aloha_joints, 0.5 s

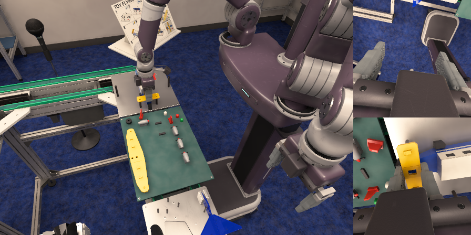R joints 2 41 29 95 -1 16 0, 430 -204 998, -1 -1 -100, -1 -100 1, 32. L joints 48 -1 17 121 0 43 -48, 252 399 1234, 0 0 -100, 0 -100 0, 94. Torso joints 907. Base. Camera 563 522 1685, -23 -62 -75, -95 32 3
[0.833, -0.019, 0.291, 2.116, 0.000, 0.754, -0.833, 1.00, 0.037, 0.711, 0.498, 1.662, -0.022, 0.274, -0.008, 0.34, 0.907, 0.000, 0.000, 0.000]

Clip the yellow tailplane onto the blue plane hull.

[0.833, -0.019, 0.291, 2.117, 0.000, 0.754, -0.833, 1.00, 0.036, 0.726, 0.506, 1.655, -0.021, 0.252, 0.001, 0.28, 0.907, 0.000, 0.000, 0.000]
